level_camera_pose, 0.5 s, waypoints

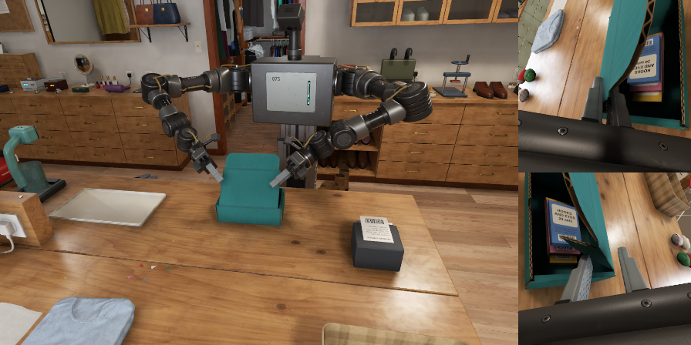R -147 513 940, 61 49 -62, -11 -72 -68, 34. L 32 517 908, -78 49 -39, 12 73 68, 6. Base. Camera 638, -2 46 89, 100 3 0
R463628485561549438489428432034 L508629477422549461512573568006 B500500500

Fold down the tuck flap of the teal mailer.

R461611482562565456486454412054
